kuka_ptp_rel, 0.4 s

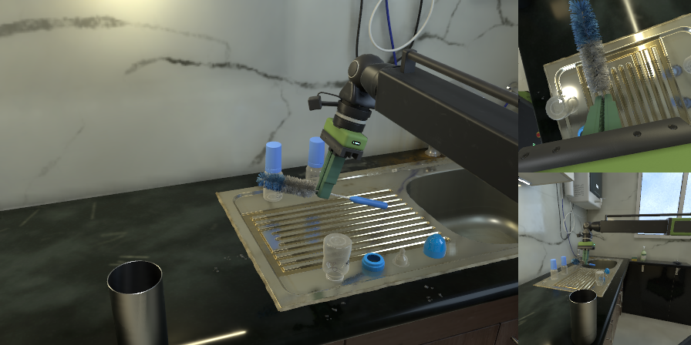R joints -45 376 19 -92 95, 624 683 135, -24 21 -95, 76 65 -5, 4. Torso joints 718. Camera -302 376 667, 80 39 -45, 44 -90 0

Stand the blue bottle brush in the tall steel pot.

PTP_REL {A1 -2.63, A2 -4.7, A3 12.90, A4 -0.09, A5 -0.24}
GRIP(4.6)
